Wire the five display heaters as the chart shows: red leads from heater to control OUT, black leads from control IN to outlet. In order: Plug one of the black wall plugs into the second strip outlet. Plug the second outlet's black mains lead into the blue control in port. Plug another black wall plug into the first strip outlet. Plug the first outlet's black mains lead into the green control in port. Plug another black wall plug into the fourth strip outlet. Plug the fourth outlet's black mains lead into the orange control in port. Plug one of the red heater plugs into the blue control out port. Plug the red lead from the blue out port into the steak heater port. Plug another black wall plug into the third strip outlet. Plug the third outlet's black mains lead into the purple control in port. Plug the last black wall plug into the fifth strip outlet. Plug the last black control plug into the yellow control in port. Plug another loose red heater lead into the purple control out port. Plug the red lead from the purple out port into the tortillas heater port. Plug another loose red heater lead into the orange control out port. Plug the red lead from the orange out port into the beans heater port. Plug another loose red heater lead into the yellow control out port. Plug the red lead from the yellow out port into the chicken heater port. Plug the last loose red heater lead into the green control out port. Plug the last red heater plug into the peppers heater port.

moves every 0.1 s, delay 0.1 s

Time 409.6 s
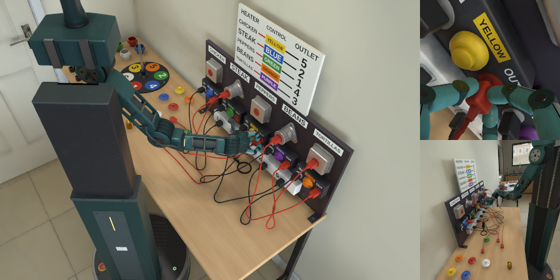C548 R550787503574546548566456440018t500476651i505503647m481511652e454746474

hold
Rt500499500
hold
R496501498501499499500t500502500
R490503493502498498500t500503500
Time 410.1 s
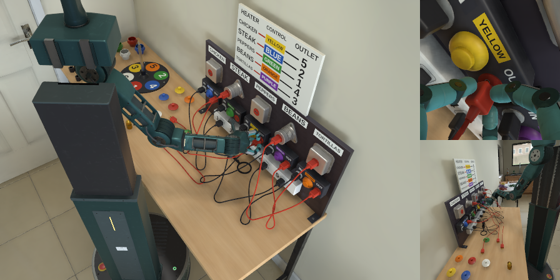C548 R550787503574546549566456440022t500474651i508505647m480512651e454746474

R485504490502497496500
R483504489502497495500
R487503492502497496500t500499502i514508506m499501502
R495502496i515509506m499501501
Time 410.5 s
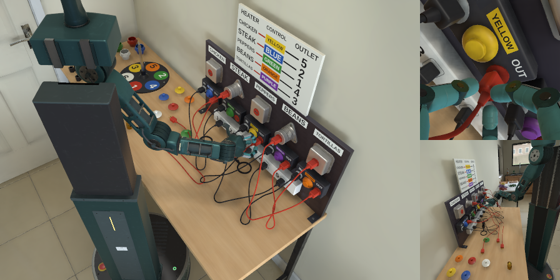C548 R544788500575540553566454441021t500477651i509505647m480512651e448749472

Ri511506504
hold
hold
Rt500506499i495497500m504498500
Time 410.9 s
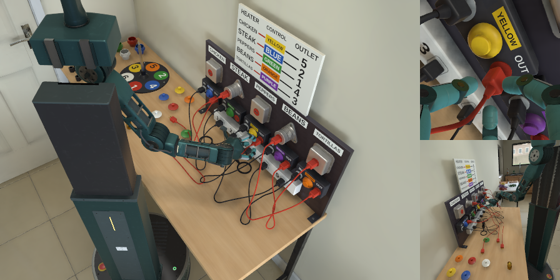C548 R544789499575539554567454442033t500475653i522513652m479512652e449749472

Rt500511499i490494500m509495500
Rt500503499i497498499m503498499
Rt500506498i493496496m507496497
Rt500503500i497498500m503498500
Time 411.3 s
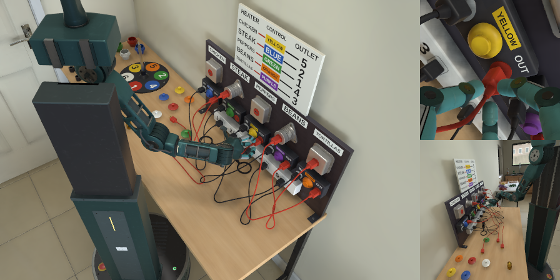C548 R544789499575539554567454442019t500483652i515509652m484509652e449749472

Rt500502501i498499501m502499501
Rt500501502i499499502m501499502
Rt500501499i498499499m502499499
Rt500506497i493496496m507496496
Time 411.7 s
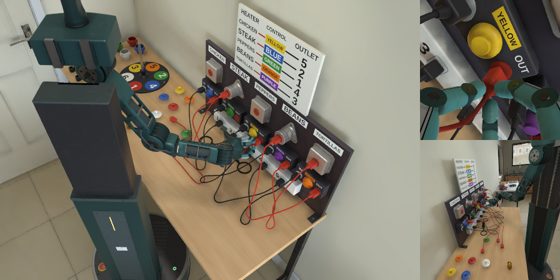C548 R544789499575539554567454442012t500486652i512507652m487507652e449749472

Rt500501500i500500501m501500500
R503499502t500498501i501501501m498501501
R507498506t500502499i497498499m503499499
R510498508t500505498i494496497m506496497
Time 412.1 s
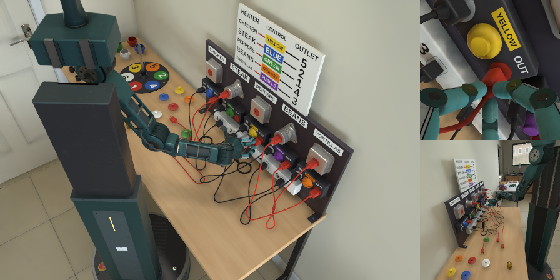C548 R544788500575539554567454442011t500486652i511506652m488507652e449749472

R510498509t500504498i495497497m506497497
R511498510t500505498m507496497
R513499512
R514499512
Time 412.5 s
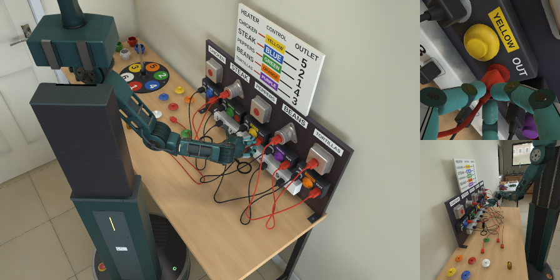C548 R545788500574540553567454441011t500486652i508505650m486508652e451748472

R513497512
hold
R513496512
R512496511
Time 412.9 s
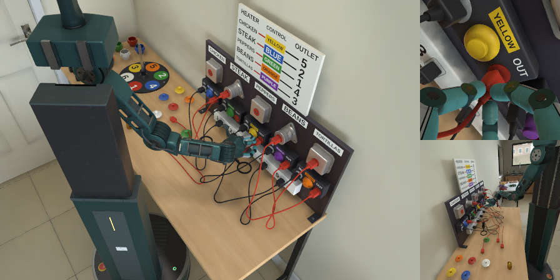C548 R546788500574542553567455442011t500485652i508505650m485509652e451747473

R510497509
R509498508
R508499508
R509499507
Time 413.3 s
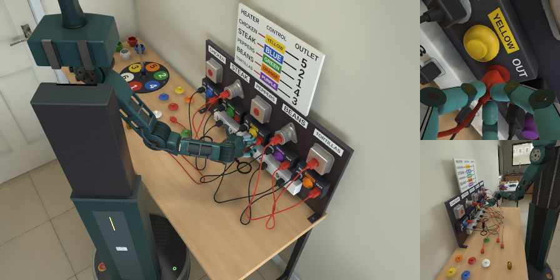C548 R546788500574541553567454442011t500485652i508505650m485509652e451748473

hold
R508498508
hold
hold
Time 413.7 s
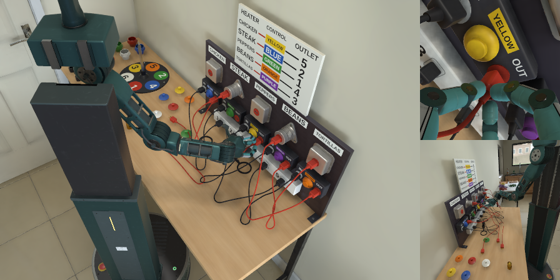C548 R545788500574541553567454442011t500485652i508505650m485509652e451748473

R505499504
R502499502
R504500504
R507500507
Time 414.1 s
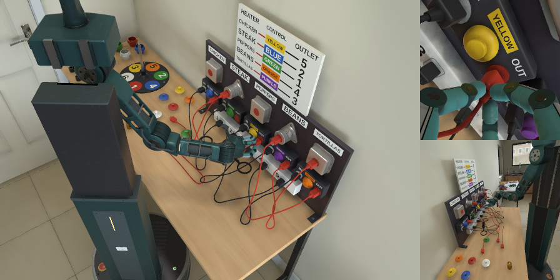C548 R545788500574540553567454442010t500486652i508505650m485509652e450748472

R510498510
R513498512
R515498512
R515498511
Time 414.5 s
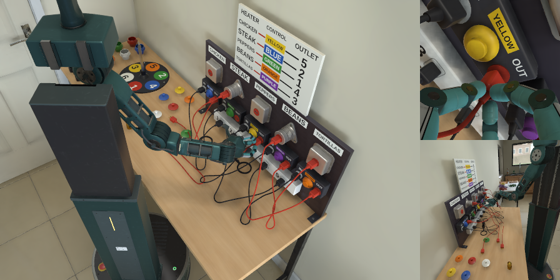C548 R546788500574541553567454442011t500485652i508504649m485509652e452747473

hold
R513497512
hold
R513499513
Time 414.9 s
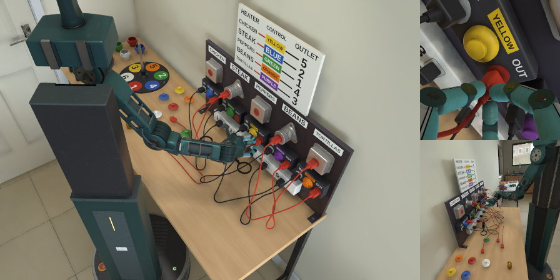C548 R546788500574541553567454442011t500485652i507504649m484509652e452747473

R513500512
R513500511
R511499509
R509499508
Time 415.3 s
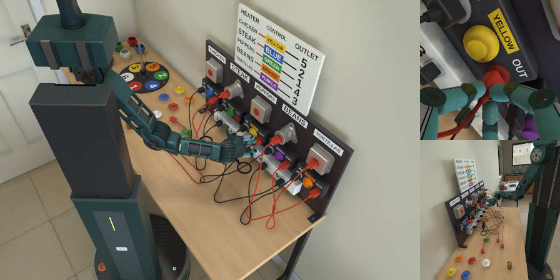C548 R546788500574541553567454442011t500485652i508504649m484509652e452747473

R508499507
hold
hold
R504499504500499499500
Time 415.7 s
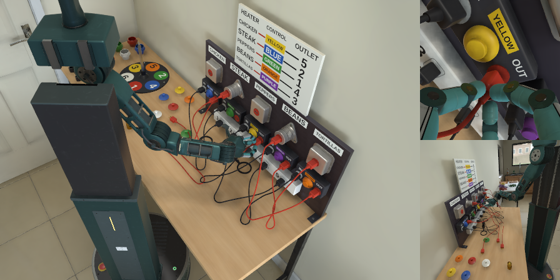C548 R546788500574541553567454442011t500485652i508504649m484509652e451748473

R500500501499499500500t500505498i499499500
R500501501t500501499i503502501m505497498
Rt500493500i510506502m497502499
Rt500488501i514508503m492505500
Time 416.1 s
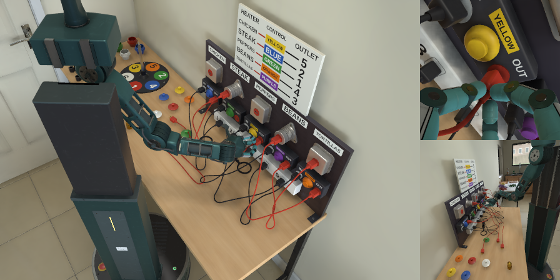C548 R545788500574541553567453443013t500484652i511506650m485508652e450748473

Rt500489501i512507502m491505501
hold
R500500499
R500500499m499500500
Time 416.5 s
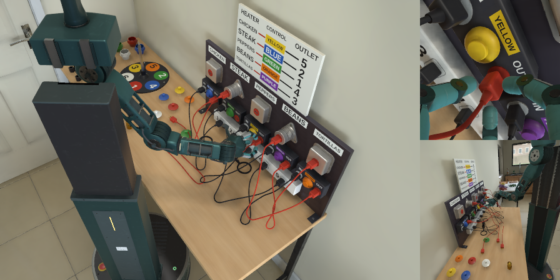C548 R546788501574541554567453443036t500473653i522513652m477513653e451748473

R499500499
R496501498501500499500
R493502496502501499500t500501500m501499500
Rt500505498i495497498m505497498
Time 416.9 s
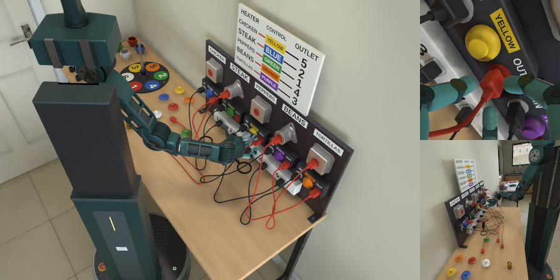C548 R545788500574540554567454442036t500473653i523513652m477513653e450748472

R499500499t500502500i499499500m501499500
R501500500
Rt500504501i498499501m503498501
Rt500510500i492496500m509495500
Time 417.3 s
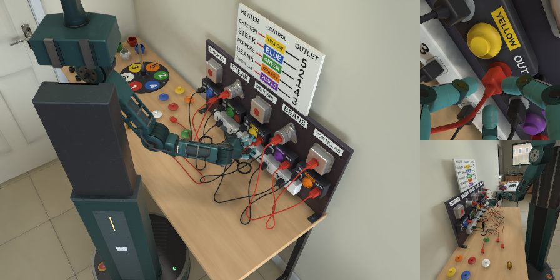C548 R544789499575539554566454441031t500477653i521512652m479512653e449749472

Rt500503499i497498499m503498499
Rt500506497i492495496m508495496
Rt500504500i497498500m504498500
Rt500503501m502499501
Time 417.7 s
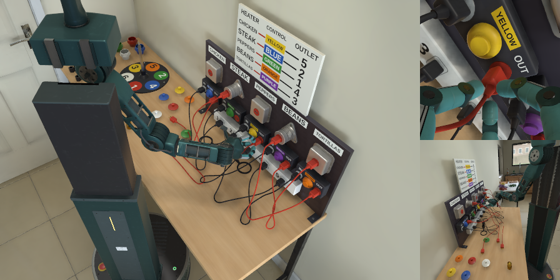C548 R544789499575539554566454441013t500485651i513508650m488507651e449749472

Rt500501501m500500502
Rt500500499i500500499m501499499
R503499502t500504498i495497497m505497497
R507498505t500507496i492495495m509495494
R509498507
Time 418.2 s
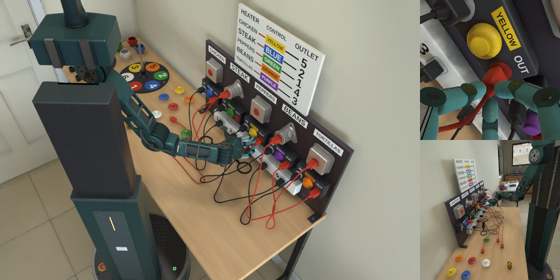C548 R544789500575539554567454441010t500486651i512507651m489506651e449749472

R510498508t500507497i495497498m508495496
R512500510m507496497
R514501512i495497498
R515500513
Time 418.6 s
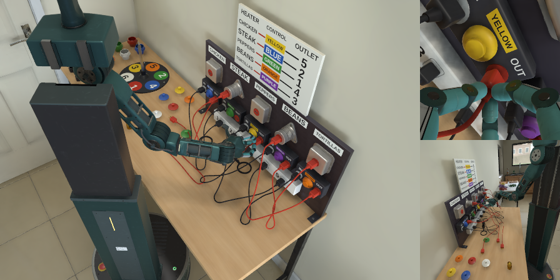C548 R546788500575540553567454441007t500487651i510506649m490506650e452747473

hold
R511498510
hold
R510498509
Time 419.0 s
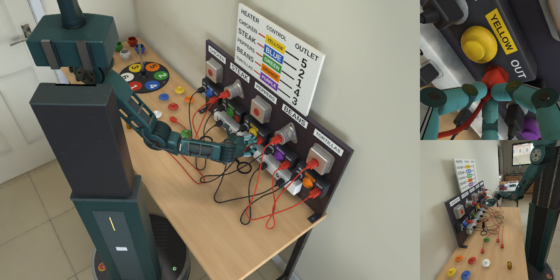C548 R546788501575540553566455441007t500487651i509505649m489506650e452747473

R507499507t500503499i499499501m504498500
R506499506
R506499506i498499500m505497499
R506499506t500505498i497498499m506496498
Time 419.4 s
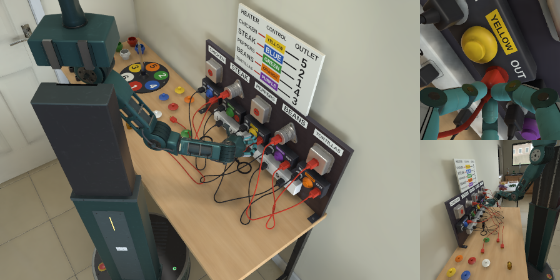C548 R546788501575540553566454441007t500487651i509505649m489506650e451748473

Rt500506497i496498498m507496497
Ri495497497m508495496
R504499504t500503499i498499499m504498499
R499498501499499500500t500499500i500500501m500500501
R495494497i501501500m499500500
R492488495500500500500t500498500i503501500m499501499
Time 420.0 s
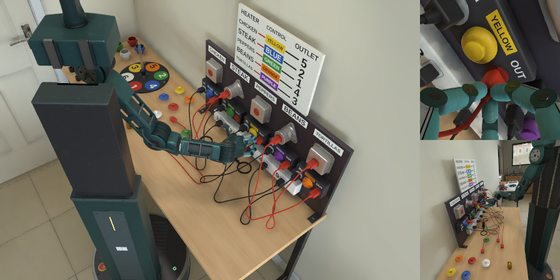C548 R546787501574541553567454442008t500487651i509505649m488507651e450748473

R488482492t500497500i503502500m499501499
R486479490t500492501i507504502m494504501
R488484491t500487501i512507503m489507502
R495492496i511506503
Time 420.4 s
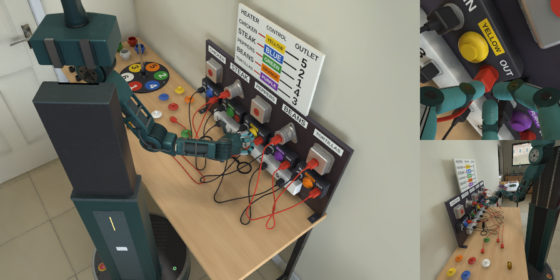C548 R541781498574540553567454441015t500483652i512507650m486508651e446750472

Ri508505501
hold
Ri502501500m498501500
R492495504501500500500
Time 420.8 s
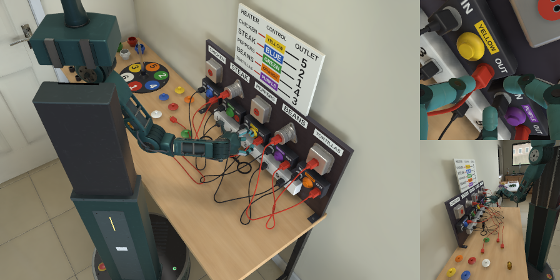C548 R540779497574541553567454441038t500472652i523513652m477514652e445751472

R478488510503500500500
R465481516505500501500
R456476520506500501500
R452474522505500501500
